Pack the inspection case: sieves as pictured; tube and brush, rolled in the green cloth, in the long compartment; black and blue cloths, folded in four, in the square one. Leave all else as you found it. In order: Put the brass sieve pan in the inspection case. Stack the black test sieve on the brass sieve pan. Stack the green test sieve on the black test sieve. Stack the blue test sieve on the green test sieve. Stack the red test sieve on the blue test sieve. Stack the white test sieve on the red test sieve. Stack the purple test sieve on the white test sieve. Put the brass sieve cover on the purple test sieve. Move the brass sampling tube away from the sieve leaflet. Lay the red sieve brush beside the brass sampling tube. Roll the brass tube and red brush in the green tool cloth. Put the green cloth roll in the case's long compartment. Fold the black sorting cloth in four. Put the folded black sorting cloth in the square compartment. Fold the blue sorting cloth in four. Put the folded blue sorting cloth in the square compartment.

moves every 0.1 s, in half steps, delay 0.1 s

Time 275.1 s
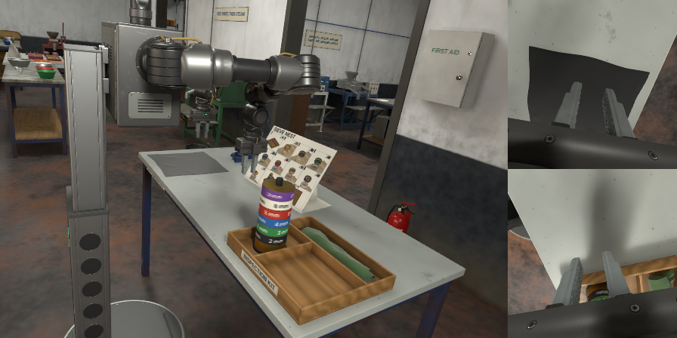C520 R512619557500600500587500550027e542523511 L455619659501600501412501452028e410521688

hold
B500500501
L500500500 B500500505
B500500512
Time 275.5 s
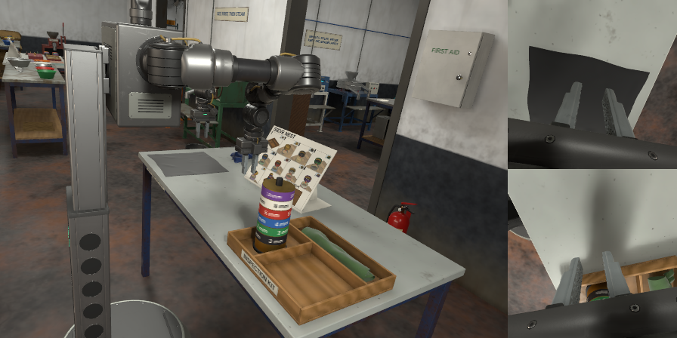C520 R512619557500600500587500550027e542523512 L454619659501600501413501451028e409521688

B500500520
L497500501 B500500527
B500500534
R497498501 L496500502 B500500539
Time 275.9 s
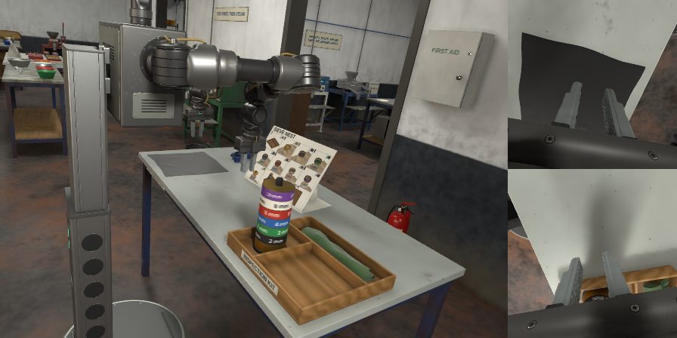C520 R510619564500600500583500556027e543523521 L445619662501600501416501445028e398521688

L497500501500498500500 B500500545
B500500552
R499500502 B500500557
B500500562
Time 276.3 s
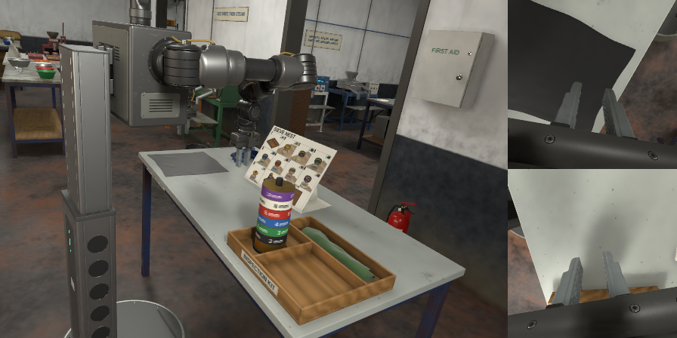C520 R504619579500600500574500567027e542523541 L425619666500600501426501433028e375521685

B500500567
L497500500 B500500572
B500500577
B500500579
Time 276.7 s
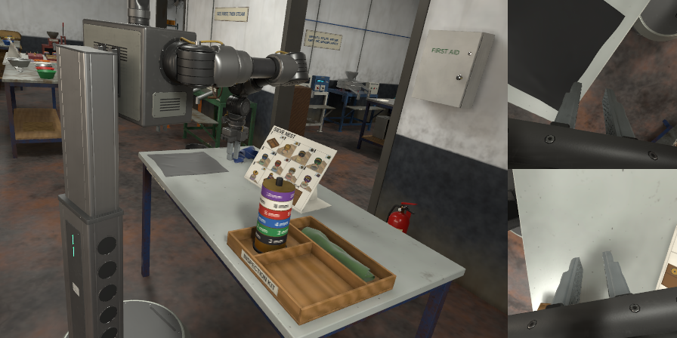C520 R491619597500600500559500581027e537523568 L397619667500600501440501420028e344521675

B500500582
B500500586
B500500587
B500500590
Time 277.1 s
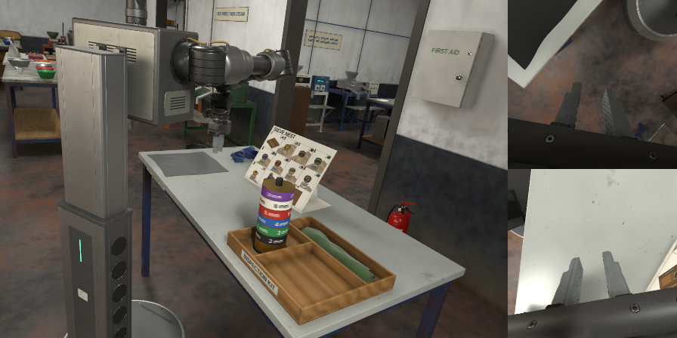C520 R473619615500600500538500592027e524523598 L364619661500600501461501408028e311521656

B500500589
B500500590
B500500591
B500500592
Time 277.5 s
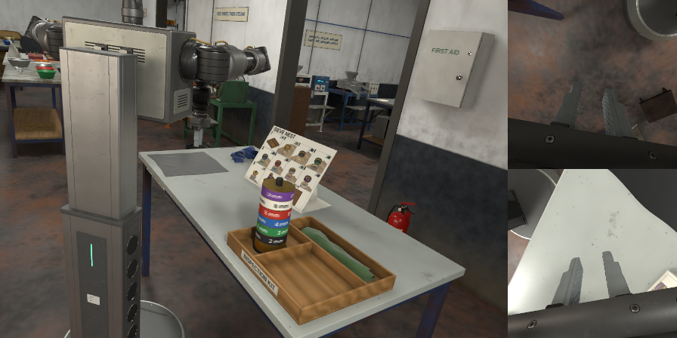C520 R452619628500600500517500599027e509523618 L336619648500600501483501402028e289521635

B500500590
B500500587
B500500586
B500500582
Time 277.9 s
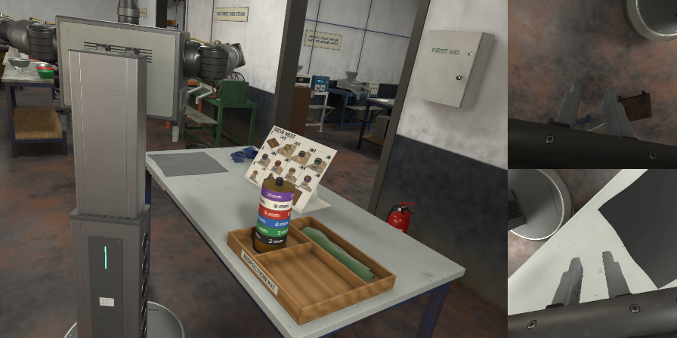C520 R422619636500600500488500599027e475523646 L305619623500600501511501401028e261521593

B500500579
B500500576
B500500572
B500500568
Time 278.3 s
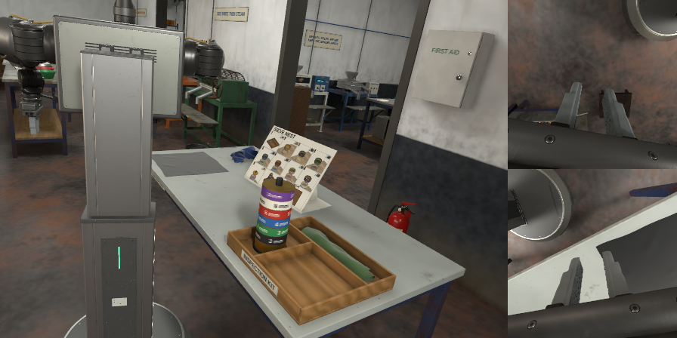C520 R401619637500600500469500595027e455523655 L289619602500600501530501405028e253521568

B500500562
B500500557
B500500551
B500500546
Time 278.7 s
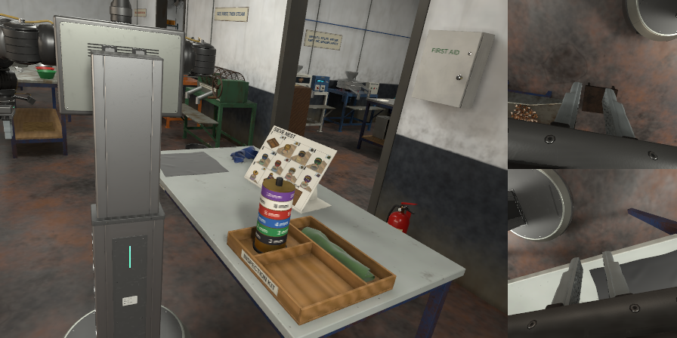C520 R380619634500600500452500588027e426523663 L277619578500600501548501412028e248521533

L501500503 B500500540
B500500533
R502500501 B500500526
L502498501 B500500520
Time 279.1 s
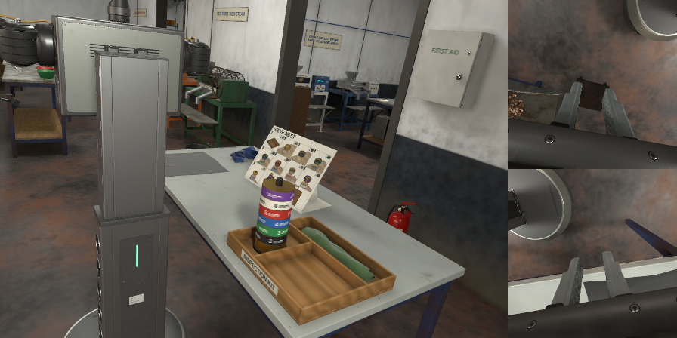C520 R371619631500600500444500583027e415523664 L273619566499600501556501417028e248521520

L503498502 B500500514
hold
R502500501
hold
